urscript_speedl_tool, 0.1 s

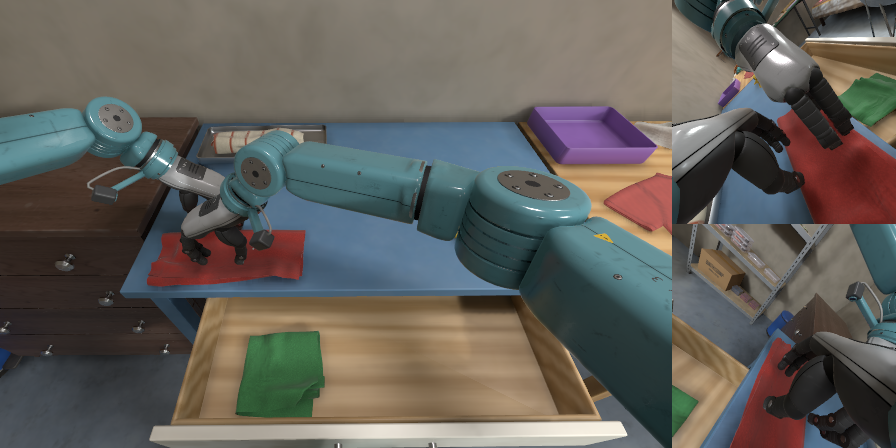R -195 437 308, -4 100 0, -100 -4 6, 44, tips 15 17 124, 21 76 125, 4 76 125. L -212 438 388, 3 100 0, -100 3 -6, 44, tips 15 -18 124, 21 -76 126, 4 -76 125. Base. Head 0 49. Camera 1270, 0 75 66, 100 0 0

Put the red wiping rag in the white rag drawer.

speedl(in_tool([0.003, 0.016, 0.071, 0.00, 0.00, 0.00]), a=5) # right
rq_move(137) # right
set_thumb([0.000, 0.000, 0.000]) # right
set_index([0.000, 0.000, 0.000]) # right
set_middle([0.000, 0.000, 0.000]) # right
speedl(in_tool([0.002, -0.018, 0.066, 0.00, 0.00, 0.00]), a=5) # left
rq_move(139) # left
set_thumb([0.000, 0.000, 0.000]) # left
set_index([0.000, 0.000, 0.000]) # left
set_middle([0.000, 0.000, 0.000]) # left
set_base([0.000, 0.000, 0.00])
set_head([0.00, 0.00])
